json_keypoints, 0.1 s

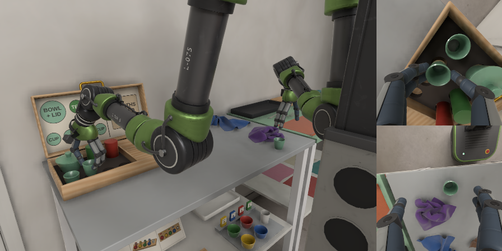R 299 -431 973, 0 0 -100, 0 100 0, 126, tips 0 -75 146, 12 74 147, -12 74 147. L 560 331 922, 0 0 -100, 84 54 0, 38, tips 0 28 145, 12 -27 146, -12 -28 147. Base. Camera -204 505 1290, 75 -58 -32, -62 -79 -1
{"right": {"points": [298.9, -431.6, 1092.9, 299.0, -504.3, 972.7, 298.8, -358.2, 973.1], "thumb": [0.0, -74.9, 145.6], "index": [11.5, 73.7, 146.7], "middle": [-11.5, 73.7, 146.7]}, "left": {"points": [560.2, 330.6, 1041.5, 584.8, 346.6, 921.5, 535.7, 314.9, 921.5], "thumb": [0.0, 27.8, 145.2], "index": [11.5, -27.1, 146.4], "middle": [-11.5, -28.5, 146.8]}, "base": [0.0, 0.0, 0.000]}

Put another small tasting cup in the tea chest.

{"right": {"points": [298.8, -431.5, 1093.0, 298.9, -504.2, 972.7, 298.7, -358.1, 973.2], "thumb": [0.0, -74.8, 145.6], "index": [11.5, 73.6, 146.8], "middle": [-11.5, 73.6, 146.8]}, "left": {"points": [559.4, 330.7, 1037.1, 577.8, 342.7, 917.2, 541.3, 319.0, 917.1], "thumb": [0.0, 19.3, 142.5], "index": [11.5, -20.6, 144.8], "middle": [-11.5, -19.8, 144.9]}, "base": [0.2, 0.2, 0.000]}
